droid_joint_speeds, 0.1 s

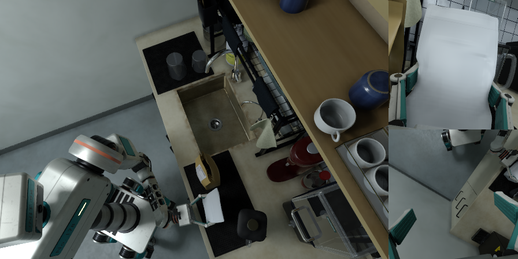R joints 149 23 -106 70 -106 154 165, 440 -190 1484, 0 1 -100, 0 100 1, 144. L joints 1 10 -36 101 61 88 63, 554 285 982, 78 58 22, 60 -80 0, 111. Torso joints 374. Camera 603 249 2186, -24 29 -93, 90 42 -10

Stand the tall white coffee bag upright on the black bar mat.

[0.00, 0.00, 0.00, 0.01, 0.00, 0.00, 0.00, 0.00, 0.01, 0.00, 0.00, 0.03, -0.01, -0.01, -0.02, 0.25, 0.000]
